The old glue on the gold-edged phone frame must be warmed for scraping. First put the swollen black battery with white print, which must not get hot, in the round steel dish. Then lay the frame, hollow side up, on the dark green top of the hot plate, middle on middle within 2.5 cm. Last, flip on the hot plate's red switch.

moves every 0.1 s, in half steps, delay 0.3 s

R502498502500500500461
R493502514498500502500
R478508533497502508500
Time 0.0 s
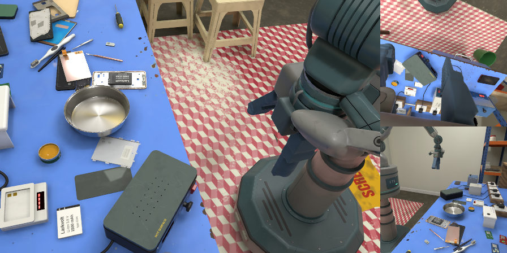C551 R544601316500600501528501404090e595472362

R459514557495502512500
R447522576495502516500
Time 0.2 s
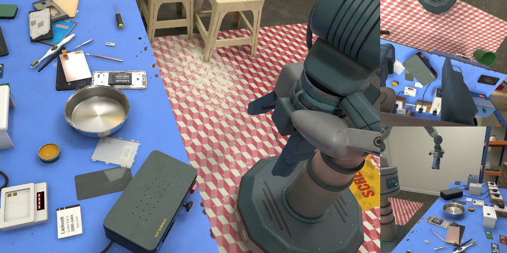C551 R544602316500600501529501404087e594472362

R439528586495504518500
R439528588495504520500
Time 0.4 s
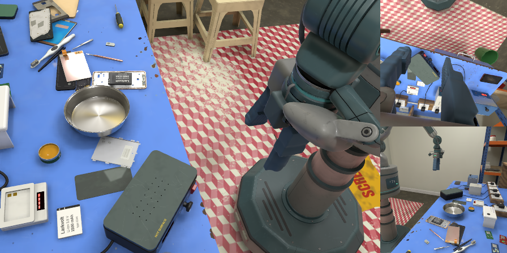C551 R540603321496600499528500404051e593471365

R439528586493504520500
R439528586493504520500
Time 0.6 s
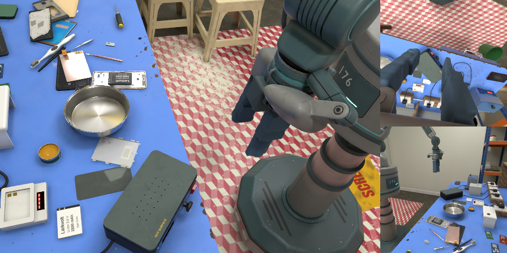C551 R535606328491600497527500404051e592471367

R437528588495504520500
R439526588495504520500
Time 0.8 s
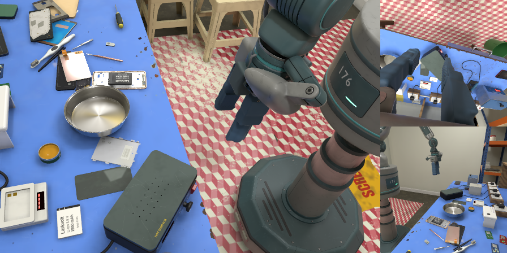C551 R526610339482598494525499403051e587471373

R439526586493504520500
R437528586493504520500
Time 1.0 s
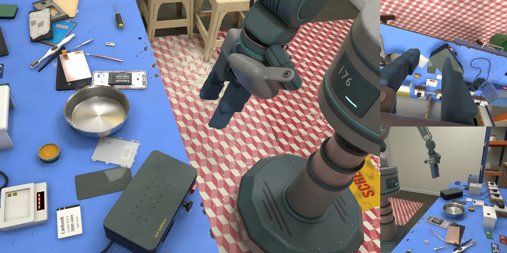C551 R519613348475597492524498403051e583473377

R437528588493504520500
R436526590493504520500
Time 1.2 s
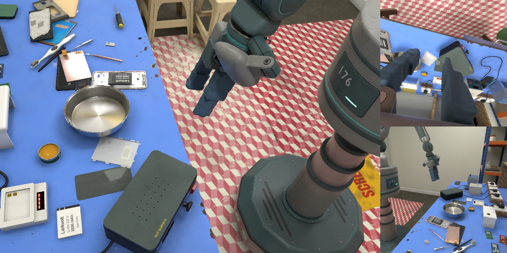C551 R513616357469594490523498403051e579474381

R436524590491504523500
R436526590491504523500
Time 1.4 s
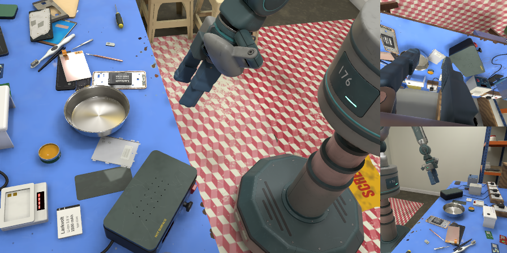C551 R508619363464592489522497402051e577476383

R437526588494504524500
R439526586494504524500
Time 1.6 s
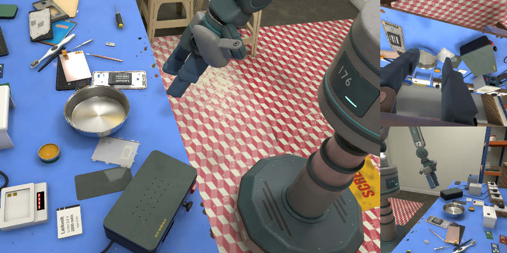C551 R500623375455588486521495402051e569481392

R439528584494504526500
R439532584494504526500
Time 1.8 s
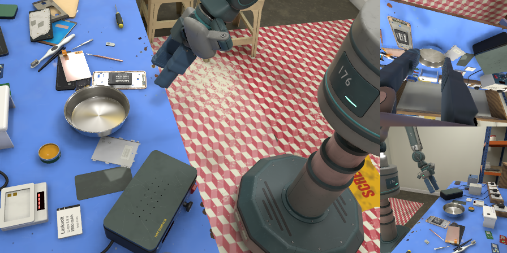C551 R494626382450585484521494402051e567483395

R439540576494502528500
R436550568494500528500
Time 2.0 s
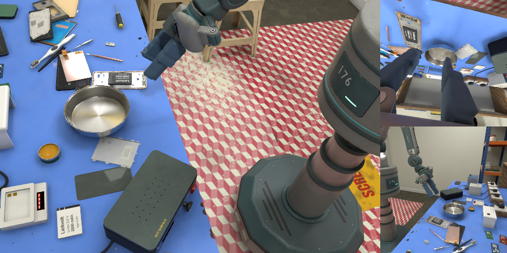C551 R488629391443580482520493402051e562488402

R439560552495500522500
R442566536499500512500
